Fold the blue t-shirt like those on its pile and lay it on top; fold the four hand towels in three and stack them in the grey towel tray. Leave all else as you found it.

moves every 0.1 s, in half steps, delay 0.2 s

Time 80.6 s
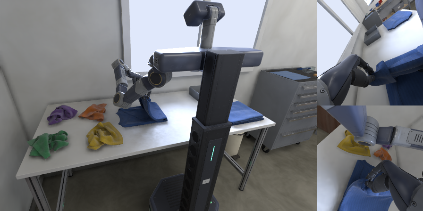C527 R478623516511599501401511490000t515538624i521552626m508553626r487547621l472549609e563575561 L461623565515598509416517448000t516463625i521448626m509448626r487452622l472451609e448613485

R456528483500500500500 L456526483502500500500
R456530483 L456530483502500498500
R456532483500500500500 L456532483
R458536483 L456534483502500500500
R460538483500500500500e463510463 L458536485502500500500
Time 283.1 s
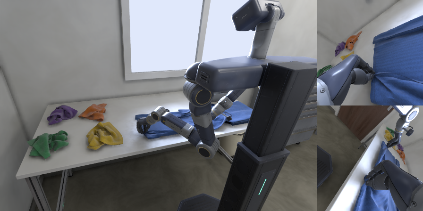C527 R578666492492598518405498469000t515541626i521555626m505553627r487547622l472549609e658566522 L482665482493599507569510428000t513456624i522447626m501449625r488453622l472451610e562637415

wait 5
R502506500
hold
hold
hold
R502504498
hold
hold
R502506500
hold
hold
R500486500
R500474502
R500468502500502500500
R500466504500504500500
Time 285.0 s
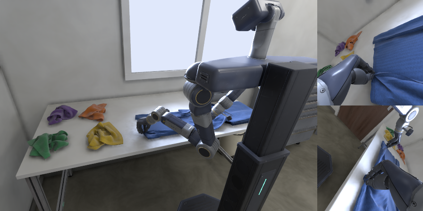C527 R578664493492598518405498469000t515541626i522554626m505553627r487547622l472549609e657563522 L482665483493599507569510428000t513456624i522447626m501449625r488453622l472451610e562637415

R500466510498508500500
R498468516496510498500
R496470522494510498500
R496474522494510500500
R498484514498506500500
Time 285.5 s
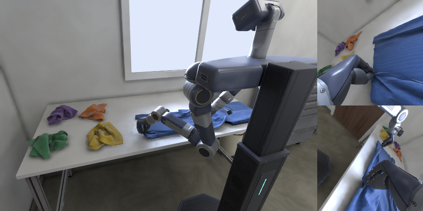C527 R578656496494599516403498475000t515541626i522554626m505553627r487547622l472549609e656552521 L482665482493599507569510428000t513456624i522447626m501449625r488453622l472451610e562637415

hold
hold
R502500500
hold
hold
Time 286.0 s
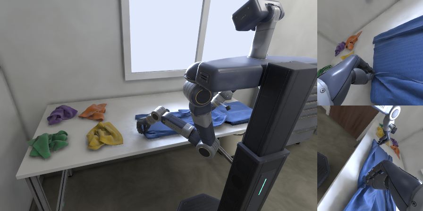C527 R577653499495599514402498478000t515541626i522554626m505553627r487547622l472549609e656549521 L482665482493599507569510428000t513456624i522447626m501449625r488453622l472451610e562637415

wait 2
Re504506500
Re514512500
Re516520498
Re518520498
Re520522498
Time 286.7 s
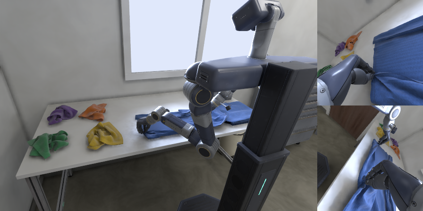C527 R577653499495599515402498478000t515541626i522554626m505553627r487547622l472549609e659551520 L482665482493599507569510428000t513456624i522447626m501449625r488453622l472451610e562637415

Re524524498
R500500498e524530496
Re524534494
Re528538492
Re528540490 L500498498
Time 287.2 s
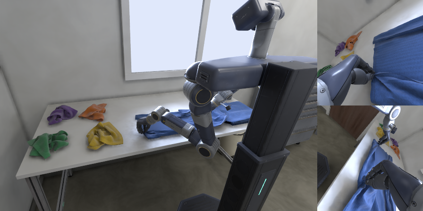C527 R577653499495599515402498479000t515541626i522554626m505553627r487547622l472549609e666559519 L482665482493599507569510428000t513456624i522447626m501449625r488453622l472451610e562637415

Re532544487
Re532552483
Re536562477
Re536566473
Re528570470
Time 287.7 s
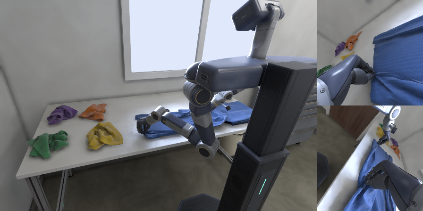C527 R577653499495599515402498478000t515541626i522554626m505553627r487547622l472549609e675573515 L482665482493599507569510428000t513456624i522447626m501449625r488453622l472451610e562637415

Re525576464
Re521578460
Re515580454
Re509580450
Re501578448
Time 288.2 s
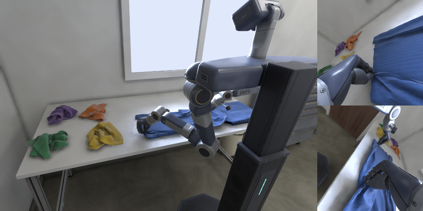C527 R577653499495599514402498478000t515541626i522554626m505553627r487547622l472549609e682593504 L482665482493599507569510428000t513456624i522447626m501449625r488453622l472451610e562637415

Re495576446
R500496500500502500500e489570446
R500488510498506500500e490540470
R500480522496512500500e492510496
R501472536492518498500
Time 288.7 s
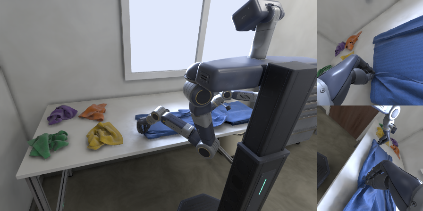C527 R577652499495599514402498480000t515541626i522554626m505553627r487547622l472549609e681611491 L482665482493599507569510428000t513456624i522447626m501449625r488453622l472451610e562637415

R503464546490524498500
R505464550488528500500
R505470554488530500500
R509480554488530500500
R509490554486530502500
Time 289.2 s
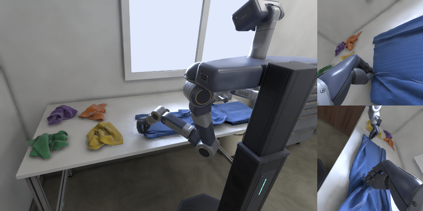C527 R578644511498600506400497500000t515542625i522554626m505553627r487547622l472549609e679610495 L482665483493599507569510428000t513456624i522447626m501449625r488453622l472451610e562637415

R511500554486530504500
R513508552488530506500
R515512550490532506500
R517516550488532506500e504510486
R517520548488532508500e502510486
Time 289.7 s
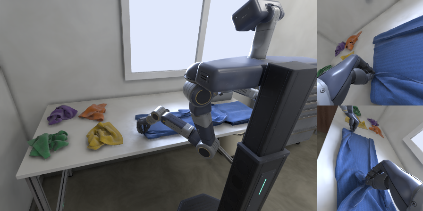C527 R581644525494600494404496529000t515542625i522554626m505553627r487547622l472549609e679612493 L482665483493599507569510428000t513456624i522447626m501449625r488453622l472451610e562637415

R519522546490532508500
R519522544492532506500
R519524544494532506500
R519528542496534506500
R519532538498534506500
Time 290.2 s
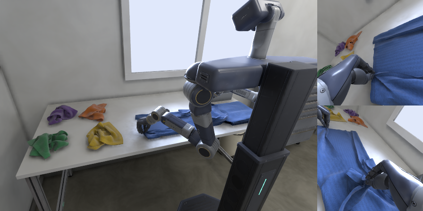C527 R585650539484598487418495557000t515542625i522554626m505553628r487547622l472549609e679616488 L482665482493599507569510428000t513456624i522447626m501449625r488453622l472451610e562637415

R519534532500530506500
R516536526500526504500
R510532518500520502500
R506526512500512500500
R504514504
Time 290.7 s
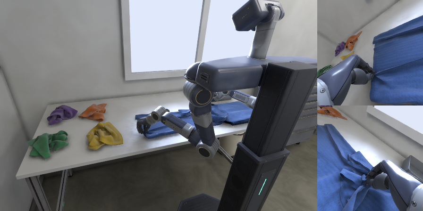C527 R590659548476597490438492578000t515542625i522554626m505554628r487547622l472549609e676622481 L482665482493599507569510428000t513456624i522447626m501449625r488453622l472451610e562637415

R500504500502502500500e502496502
R500498498e502496504
hold
hold
hold
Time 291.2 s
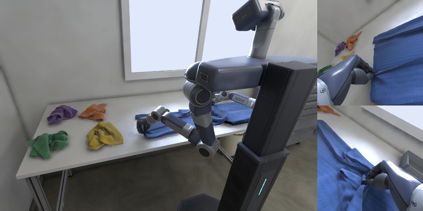C527 R590662549475597491441492580000t515542625i522554626m505554628r487547622l472549609e676623480 L482665482493599507569510428000t513456624i522447626m501449625r488453622l472451610e562637415

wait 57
R500488490500496498500 L500496496
R500478482500492498500 L500492494
R500466472500488496500 L502490492
R499460462500484496500 L504488492
R501456454502482494500 L504486490
